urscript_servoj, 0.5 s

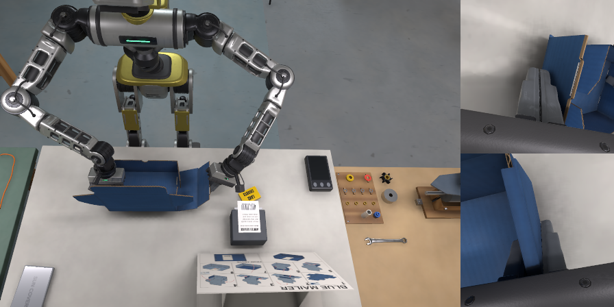R joints 69 31 -95 93 52 -69 72, 496 -116 22, 33 -2 -94, -1 -100 2, 11. L joints 63 61 -87 91 109 -37 18, 500 228 65, 33 -58 -75, -1 -79 61, 0. Torso joints 440. Base. Camera 937 195 1176, -47 10 -88, 4 100 9
servoj([1.2036, 0.5343, -1.6618, 1.6176, 0.9022, -1.2095, 1.2514]) # right
rq_move(230) # right
servoj([1.1081, 1.0669, -1.5197, 1.5855, 1.9011, -0.6396, 0.3063]) # left
rq_move(255) # left
set_torso([0.440])
set_base([0.000, 0.000, 0.0000])

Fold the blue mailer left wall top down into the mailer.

servoj([1.1786, 0.5171, -1.6825, 1.5877, 0.8630, -1.1833, 1.2641]) # right
rq_move(233) # right
servoj([1.2306, 1.0192, -1.5940, 1.6899, 1.7587, -0.6269, 0.5692]) # left
rq_move(148) # left
set_torso([0.439])
set_base([0.000, 0.000, 0.0001])
